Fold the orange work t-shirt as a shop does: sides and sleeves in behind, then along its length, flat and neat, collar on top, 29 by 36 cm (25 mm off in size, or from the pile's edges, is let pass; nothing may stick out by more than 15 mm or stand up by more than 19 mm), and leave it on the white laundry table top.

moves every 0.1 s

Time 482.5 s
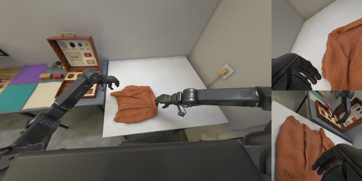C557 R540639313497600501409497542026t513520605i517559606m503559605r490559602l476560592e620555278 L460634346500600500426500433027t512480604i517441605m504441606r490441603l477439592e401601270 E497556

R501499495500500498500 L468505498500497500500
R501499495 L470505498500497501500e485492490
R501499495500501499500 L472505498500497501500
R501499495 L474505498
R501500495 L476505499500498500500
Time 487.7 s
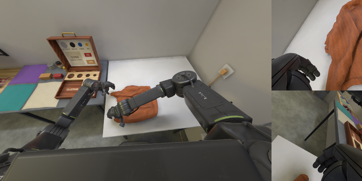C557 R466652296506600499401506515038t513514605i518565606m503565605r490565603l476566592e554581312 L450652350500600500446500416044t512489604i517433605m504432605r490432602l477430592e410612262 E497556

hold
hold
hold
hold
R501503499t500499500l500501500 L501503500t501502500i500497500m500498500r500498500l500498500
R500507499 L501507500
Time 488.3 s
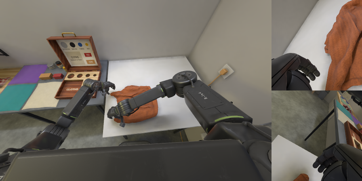C557 R466653296506600499401506515038t513514605i518565606m503565605r490565603l476567592e554581312 L450653350500600500446500416046t512490604i517432605m504431605r490432602l477429592e410612262 E497556

R500512499 L501512500r500498500
R500515499 L501514499t500501500
R500517499500500501500 L501516500
R500517499 L501517500
R500517499 L501517500500500501500
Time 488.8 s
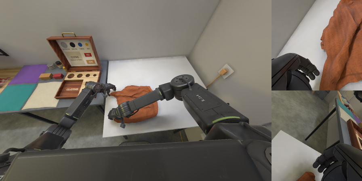C557 R465659296505600499401506515039t513514605i518565606m503565605r490565603l476567592e553585310 L451660350500600500446500416048t513491604i517430605m504430605r490430602l477428592e412614261 E497556

R500517499 L501517499
R500515498 L501515500
R500512499 L501512500
R501507498 L501507500500500500500
hold
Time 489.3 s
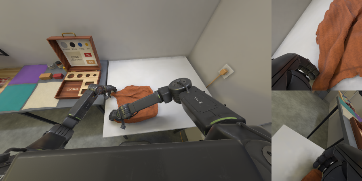C557 R465665296505600499401505515039t513514605i518565606m503565605r490565603l476567592e552588309 L451665351500600500446500416048t513491604i517430605m504430605r490430602l477428592e414615262 E497556

R501500499
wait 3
R501500499 L500500499
R501501499 L500501499
L500502499
L501503499
R500500499 L501503499
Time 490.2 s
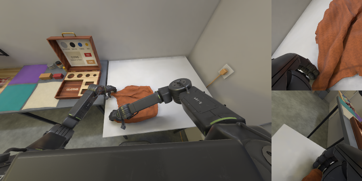C557 R465665296505600499401505515039t513514605i518565606m503565605r490565603l476567592e552589308 L451666351500600500446500416048t513491604i517430605m504431605r490430602l477428592e414615262 E497556

R500501499
Li501500501
R501502500
hold
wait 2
R501501500500500500500t500505500i500495500m500495500r500494500l501495500 Lt500495500i500505500m500505500r500505500l500504500
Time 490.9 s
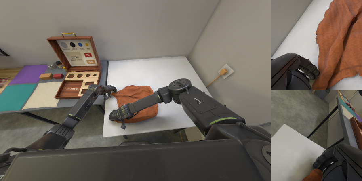C557 R465666297505600499401505515038t513514605i518565605m503565605r490565603l476567592e552589309 L450666351500600501446501416048t513491604i518431606m504430605r490430602l477428592e414615262 E497556

L501502498
Rt500505500i500495500m500495500r500494500l500495500 Lt500495500m500505500r500505500l500504500
R502502499t500505500i500494500m500495500r500494500l500495500 L501501498t500496500i500505500m500505500r500505500l500503500
Rt500505500i500494500m500495500r500494500l500495500 Lt500496500m500505500r500505500l500504500
R502501499t500505500i500494500m500495500r500494500l500495500 Lt500496500i500505500m500505500r500506500
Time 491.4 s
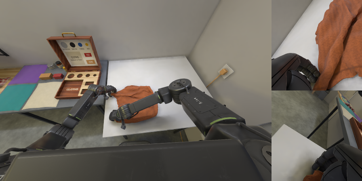C557 R465666296504600499401504515025t513521605i518560606m503556605r490555603l477558592e552589308 L451666351500600500446500416036t513484604i517433606m504439605r490439602l477435592e414615262 E497556

Rt500505500i500493500m500495500r500494499l500495500 L500502499t500496500i500505500m500505500r500506500l500504500
Rt500505500i500493500m500495500r500494499l500495500 Lt500496500i500505500m500505500r500506500l500504500
Rt500505500i500492499m500495500r500494500l500495500 Lt500496500i500506500m500505500r500506500l500504500
Rt500506500i500492499m500495500l500495500 Lt500496500m500505500r500506500l500504500
Rt500506500i500493500m500495500r500495500l500495500 L500501498t500496500i500506500m500505500r500506500l500505500
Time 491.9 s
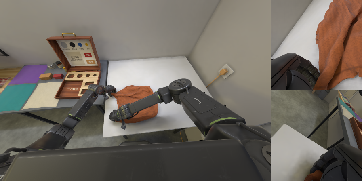C557 R465666296505600499401505515010t512526605i518549605m503549605r490547603l477551592e552589308 L451666351500600500446500416024t513479604i517437606m504446605r490448603l477441592e414615262 E497556

Rt500507499i500495500m500495500r500494500l500495500 Lt500496500i500506500m500505500r500506500l500505500
R500502499t500508499i500494500m500494500r500494500l500495500 Lt500496500i500507500m500505500r500506500l500505500
Rt500508499i500493499m500494499r500494500l500495500 L500502499t499496500i500507500m500505500r500506500l500506500
R500501499t500502499i500493498m501494499l500494500 Lt499495500i500507500m500506500r500506499l500506500
Rt501502499i500493498m501493499r500497499l500494500 Lt500495500i500508500m500506500r500506499l500506500
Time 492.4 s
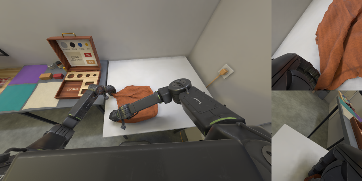C557 R465666296505600499401505515002t512528605i518543606m503543606r489540603l476543592e552589309 L451666351500600500446500416011t512473605i517445606m504454606r489457602l477450592e414615262 E497556

R500501500t501511497m501497499 Lt500495500i500508499m500506500r500506500l500506500
Rt502518494i499493497m500497497 Lt500495500i500509499m500506500l500506500
Rt502523492i498490496m500496497 L500502498t500494500i500508499m500506499l501506500
L500501498t500493500i500507500l501506499
Lt500496499i500507499
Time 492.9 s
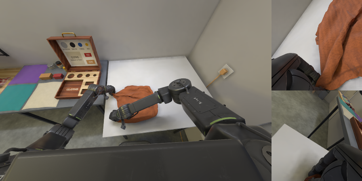C557 R465666296505600499401505515001t512530605i518543606m503543606r489539602l476540592e552589309 L451666351500600500446500416003t512470606i518453607m503458607r489462603l477459592e414615262 E497556

Li500509498
L500502499t501490497i500506498l500501500
Rt503522492 L500502499t501483495i499507497m500505497
Lt502476492i499509496m500507496
Lt502475491i499510496
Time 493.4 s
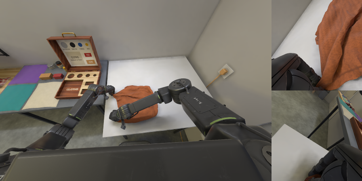C557 R465666296505600499401505515001t512530605i518543606m503543606r489539602l476539592e552589309 L451666351500600500446500416000t512471606i518457606m502459606r489462602l477460592e414615262 E497556

R501502500
Rm501494497 Lt503475491
R501501500
hold
Lm502508496
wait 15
R501498499 L501497500500501500500
R502494499501500501500 L502493501
R503489498501501502500 L504489503500502500500t502475491
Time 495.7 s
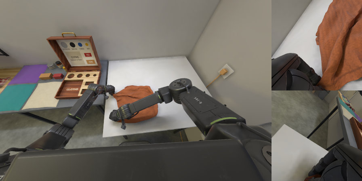C557 R465665296505600499401505515001t512530605i518543606m503543606r489539602l476539592e553589308 L451665351500600500445500416000t513470606i518457606m502460606r489462602l477460592e414615262 E497556

R504486497 L505485504
R505484496500502502500 L506482505500502500500i498510496
R505482495500502502500 L507480506500502500500t502475491
R505481495500502502500 L508479507500502500500i499511496
R506480494501502502500 L509479508500502500500
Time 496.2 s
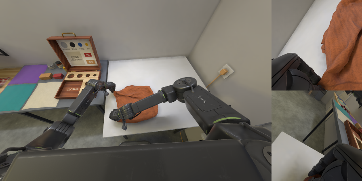C557 R467658295502600500402502518000t512530605i518543606m503543606r489539602l476539592e557587309 L453657354500600500443500418000t512469606i518456606m502460606r489462602l477460592e415613265 E497556

R507480494501502502500 L509479509500503500500
R507480493 L509479509500503500500
R507480492500502501500 L510479510500503500500
R508480492 L511480511500503500500t501476491
R508481492500502500500 L511481512500504500500
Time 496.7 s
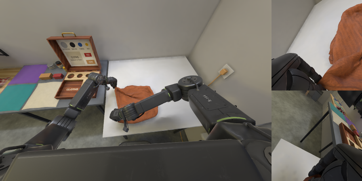C557 R470649292500600500402500520000t512530605i518543606m503543606r489539602l476539592e561585310 L457648359500600499439499421000t513468606i519456606m502460606r489462602l477460592e416611271 E497556

R509481491500502500500 L511482513500504500500
R509483491500502500500 L511483512500504500500
R509484490 L511484512501503500500
R508486490500501500500 L511485511501503500500
R508487491500501500500 L510487510
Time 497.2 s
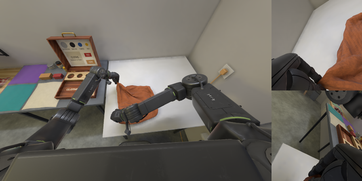C557 R473642288500600500403500523000t512530605i518543606m503543606r489539602l476539592e565583310 L462642364500600500435500424000t513468606i519456606m502460606r489462602l477460592e419608278 E497556

R507489492500502500500 L508489509500502500500
R506490493 L507491508500502500500
L505494505
hold
hold
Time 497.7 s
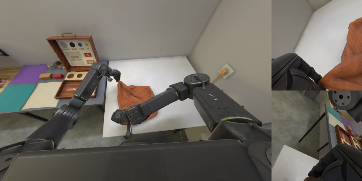C557 R475639287500600500403500524000t512530605i518543606m503543606r489539602l476539592e566582310 L464639367500600500433500425000t513468606i519456606m502460606r489462602l477460592e422605282 E497556

hold
hold
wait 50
Le490490504
Le480481508
Le474474510
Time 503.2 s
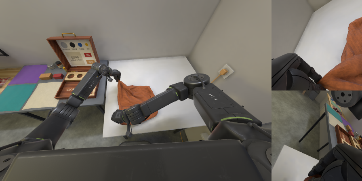C557 R475639287500600500403500524000t512530605i518543606m503543606r489539602l476539592e566582310 L464639367499600500433500425000t513468606i519456606m502460606r489462602l477460592e419603283 E497556

Le475472511
Le477470512
Le480469512
Le485472511
hold
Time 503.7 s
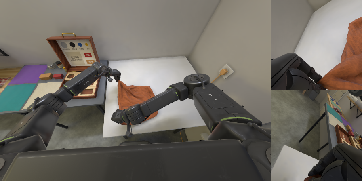C557 R475639287500600500403500524000t512530605i518543606m503543606r489539602l476539592e566582310 L464639367499600500433500425000t513468606i519456606m502460606r489462602l477460592e409591287 E497556

hold
hold
hold
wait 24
R504497499 L504497500500503500500
R508495498 L507495501500507500500
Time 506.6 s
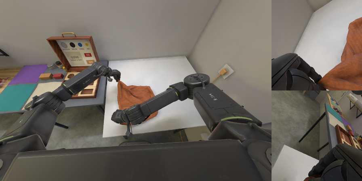C557 R475639287500600500403500524000t512530605i518543606m503543606r489539602l476539592e567582310 L464639367500600500433500426000t513468606i519456606m502460606r489462602l477460592e408589288 E497556

R513493498500501500500 L512492502500511500500
R516492498 L515491503500513500500
R518490498500502500500 L517490504500515500500
R519490498 L518489504500516500500
R520489498 L518488504500517500500
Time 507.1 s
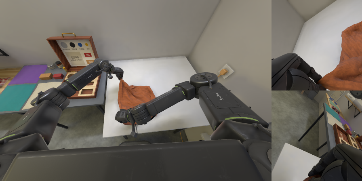C557 R482636286500600500403500526000t512530605i518543606m503543606r489539602l476539592e573580310 L470636369500600499420499440000t514468606i519456606m502461606r489462602l477460592e413587293 E497556

R521489498500501500500 L519487505501517499500
R521489498 L519488505501517499500
R521489498500502499500 L519489505500517500500
R519489498 L518489504500516500500
R518490498 L516490503500515500500
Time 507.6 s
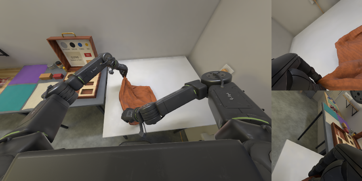C557 R490631286500600500404500528000t511530605i518543606m503543606r489539602l476539592e582576308 L478631372500600500407500462000t514468606i520456606m502461606r489462602l477460592e422584299 E497556

R515492498499501500500 L513491503501513500500
R512494498 L511492502500511500500
R508495498500501500500 L507494501500507500500
hold
hold
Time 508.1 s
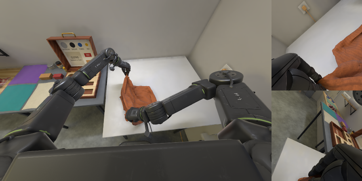C557 R495629286500600500404500529000t511530605i518543606m503543606r489539602l476539592e587573306 L482629373500600500403500476000t514468606i520455606m502461606r489462602l477460592e428581302 E497556

hold
R499500499
hold
R499500499
R499500499 L499499498
hold
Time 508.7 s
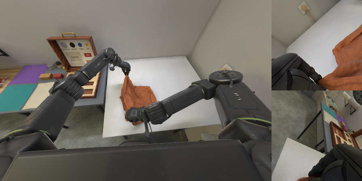C557 R495629286500600500404500529000t511530605i518543606m503543606r489539602l476539592e587573306 L482629373500600500403500476000t514468606i520455606m502461606r489462602l477460592e428581302 E497556

R499500499
hold
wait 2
R500498499 L500497499
R500492499e501492500 L500492499e502491501
R500483499e501483500 L500483499e502482501
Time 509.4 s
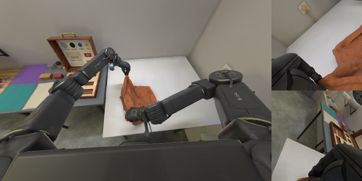C557 R495628286500600500404500529000t511530605i518543606m503543606r489539602l476539592e587574306 L481628373500600500403500476000t514468606i520455606m502461606r489462602l477460592e428581302 E497556

R500474498e500475500 L500474498e501475501
R500468498e500470501 L500467498e500471501
R500469498e500470501 L500468498e501472501
R500471499e500472501 L500471498e502473501
R500474499e500474500 L500474498e503475501
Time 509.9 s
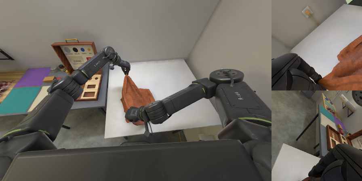C557 R495627286500600500404500529000t511530605i518543606m503543606r489539602l476539592e587573307 L482626373500600500403500476000t514468606i520455606m502461606r489462602l477460592e428581302 E497556

R500475499e501474500 L500475499e503475501
R500477499e501475500 L500476499e503475501
R500480499e501478499 L500479499e503477500
R500487499e501484498 L500486498e504482500
hold
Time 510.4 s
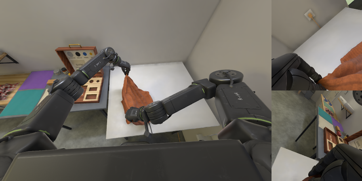C557 R495628286500600500404500529000t511530605i518543606m503543606r489539602l476539592e587573306 L482628373500600500403500476000t514468606i520455606m502461606r489462602l477460592e428581302 E497556

hold
hold
hold
hold
Le499492503
Le495482505
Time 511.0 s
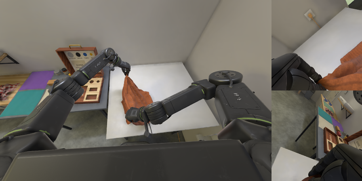C557 R495629286500600500404500529000t511530605i518543606m503543606r489539602l476539592e587573306 L482629373500600500403500476000t514468606i520455606m502461606r489462602l477460592e428580302 E497556

Le494473508
Le495468509
Le498467509
Le502468509
Le505470508
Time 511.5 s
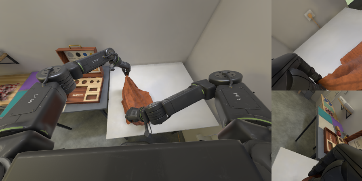C557 R495629286500600500404500529000t511530605i518543606m503543606r489539602l476539592e587573306 L482629373500600500403500476000t514468606i520455606m502461606r489462602l477460592e425568306 E497556

Le508471507
Le511471506
Le514473506
Le516475505
Le517478504
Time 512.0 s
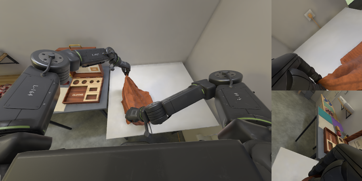C557 R495628286500600500404500529000t511530605i518543606m503543606r489539602l476539592e587573306 L482628373500600500403500476000t514468606i520455606m502461606r489462602l477460592e429555308 E497556

Re500498500 Le519481504
Le519485503
hold
L500498499
R499499499
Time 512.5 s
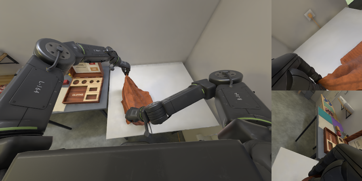C557 R495628286500600500404500529000t511530605i518543606m503543606r489539602l476539592e586573306 L481628373500600500403500476000t514468606i520455606m502461606r489462602l477460592e434548309 E497556

hold
hold
hold
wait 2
B501498498
B504490488
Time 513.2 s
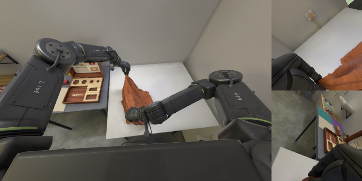C557 R495628286500600500404500529000t511530605i518543606m503543606r489539602l476539592e587573307 L482628373500600500403500476000t514468606i520455606m502461606r489462602l477460592e435548310 E497556

B508476473
B512462459
B515452447
B517445439
B518442435
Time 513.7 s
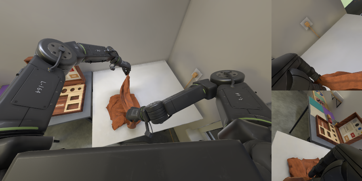C557 R496628286500600500404500529000t511530605i518543606m503543606r489539602l476539592e588573305 L483628373500600499403500476000t514468606i520455606m502461606r489462602l477460592e436548309 E497556

B518443437
L496498496501500500500 B516449443
L497498496 B513458453
B510469466
B506483481
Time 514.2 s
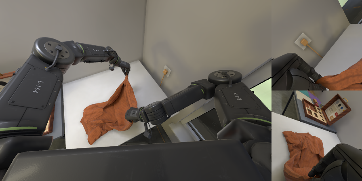C557 R494628285500600500404500529000t511530605i518543606m503543606r489539602l476539592e584573306 L481628372499600500403499476000t514468606i520455606m502461606r489462602l477460592e432547308 E497556

hold
hold
hold
hold
hold
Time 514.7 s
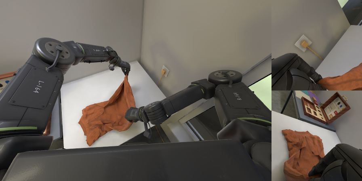C557 R495628286500600500404500529000t511530605i518543606m503543606r489539602l476539592e588573307 L482628373501600500403501476000t514467606i520455606m502461606r489462602l477460592e436548310 E497556

hold
hold
hold
hold
hold
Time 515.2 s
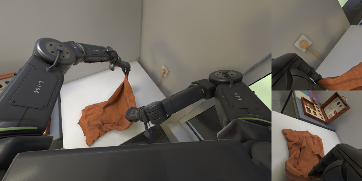C557 R495628286500600500404500529000t511530605i518543606m503543606r489539602l476539592e587573306 L482628373500600500403500476000t514467606i520455606m502461606r489462602l477460592e435548309 E497556

hold
hold
R505503501500501500500 L501502500500497500500
R509506502 L501505501500495500500
R514509504500502500500 L501509502500492500500
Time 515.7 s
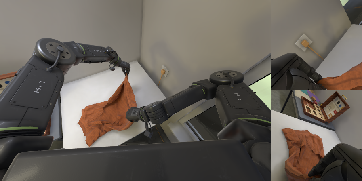C557 R496629286500600500405500530000t511530605i518543606m503543606r489539602l476539592e588573305 L482629373500600500404500473000t514468606i520455606m502461606r489462602l477460592e435548309 E497556

R518511505500503500500 L502511503500490500500e500512501
R522513507500504500500 L503513504500488500500e501513500
R523515507500504500500 L503514505500487500500
R525516508500504500500 L503515506501486500500e504514500
R526517509500504500500 L503516506501486500500e504515500
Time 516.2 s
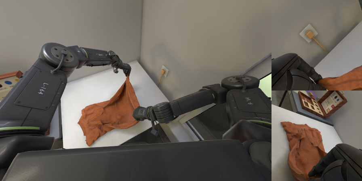C557 R505635290500600500406500534000t511530605i518543606m503543606r489539602l476539592e598573299 L483634376500600500410500457000t514467606i520455606m502461606r489462602l477460592e436552310 E497556

R527517509500504500500 L503517506501485500500e504517500
R527518509500504499500 L503517506500485500500e508516500
R527517509500505499500 L504517506500484500500e509516500
R527517510501505500500 L503517506500484500500e511515500
R526517509500504500500e520502475 L503516506501485500500e512513501
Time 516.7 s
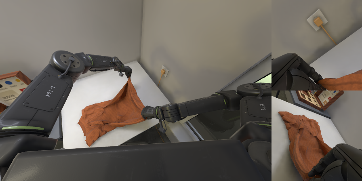C557 R516643294500600500409500541000t511530605i518543606m503543606r489539602l476539592e608572290 L484643379500600499422500438000t513467606i520456606m502461606r489462602l477460592e438558310 E497556

R524516508500504500500 L503515506501486500500e514513500
R522515507500504500500 L503514504501487500500e513512500
R520513507 L502513504500488500500e513513499
R518511506501503500500 L501511503500490500500
R515509505 L501509503500492500500
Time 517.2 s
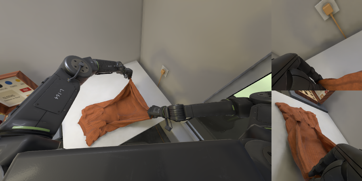C557 R526649298500600500411500545000t511530605i518543606m503543606r489539602l476539592e614572282 L485649382500600499435500424000t513467606i520456606m502461606r489462602l477460592e443563310 E497556

R509506502 L501505501501495500500
R504503500500501499500 L500502500
hold
R499499499
R498499499500500500500
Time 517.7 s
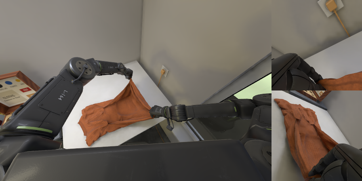C557 R529651299500600500411500547000t511530605i518543606m503543606r489539602l476539592e615572280 L486651383500600500438500421000t513467606i520456606m502461606r489462602l477460592e445564310 E497556

R499499499 L499499498
hold
hold
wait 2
R498499499
hold
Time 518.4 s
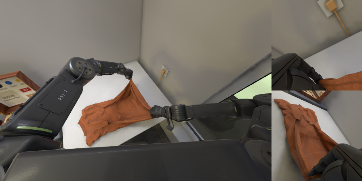C557 R529651299500600500411500546000t511530605i518543606m503543606r489539602l476539592e615572280 L486651383500600500438500421000t513467606i520456606m502461606r489462602l477460592e445564310 E497556

hold
R499499499
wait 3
R499501499 L499500498
R499507499e499507501 L499507498e500510500
R499516499e499516501 L499516498e500520500
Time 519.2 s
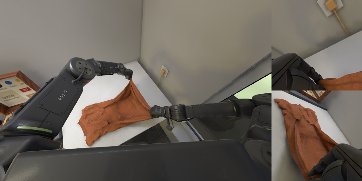C557 R528651299500600500411500546000t511530605i518543606m503543606r489539602l476539592e615572280 L486651383500600500438500421000t513467606i520456606m502461606r489462602l477460592e445563310 E497556

R499525499e499524501 L499524498e501528499
R499528499e499526501 L499527499e502531499
R499526499e499525501 L499525499e501529499
R500519498e501521501 L499519499e500522500
Re501513500 Le499513501
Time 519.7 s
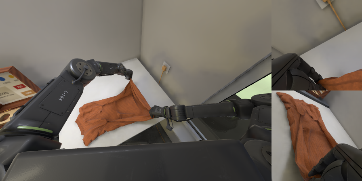C557 R528651299500600500411500546000t511530605i518543606m503543606r489539602l476539592e615572280 L486651382500600500438500421000t513467606i520456606m502461606r489462602l477460592e445564309 E497556

R499503498
R499500499
hold
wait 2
R499499499 L499499498
Re501502501 L499498498e499501501
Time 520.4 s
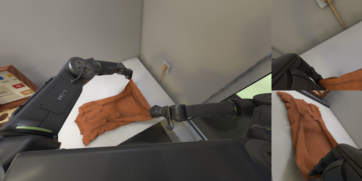C557 R528650299500600500411500546000t511530605i518543606m503543606r489539602l476539592e615572280 L486650382500600500438500421000t513467606i520456606m502461606r489462602l477460592e444564310 E497556

Re502505500 Le498500502
R499499499e504508499 Le497501502
Re504509499 Le497501502
Re504510499 Le497502502
Re504511498 Le497503501
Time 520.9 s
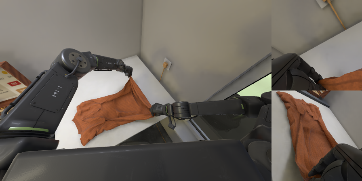C557 R528642299500600500411500546000t511530605i518543606m503543606r489539602l476539592e617567280 L486642382500600500438500421000t513467606i520456606m502461606r489462602l477460592e443555311 E497556

Re504511498 L499499499e498504500
R499500499e503509499 Le499505500
Re502507500 L499500498e499505500
Le499505501
hold
